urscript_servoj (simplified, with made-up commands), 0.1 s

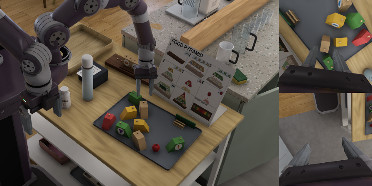R joints -22 -4 21 110 0 54 22, 342 -72 432, 0 0 -100, 0 100 0, 94. L joints 72 54 30 79 36 31 34, 238 527 107, 24 -22 -94, -65 -76 1, 45. Torso joints 771. Base. Camera 1055 -531 1284, -47 59 -66, 74 67 7
right: servoj([-0.3904, -0.0780, 0.3687, 1.9171, -0.0010, 0.9347, 0.3907])
right: rq_move(0)
left: servoj([1.2623, 0.9371, 0.5200, 1.3726, 0.6219, 0.5442, 0.5993])
left: rq_move(132)
set_torso([0.771])
set_base([0.000, 0.000, 0.0000])

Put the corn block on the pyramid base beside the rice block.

left: servoj([1.2246, 0.9805, 0.5454, 1.3395, 0.6861, 0.5154, 0.5582])
set_base([0.000, 0.000, -0.0002])
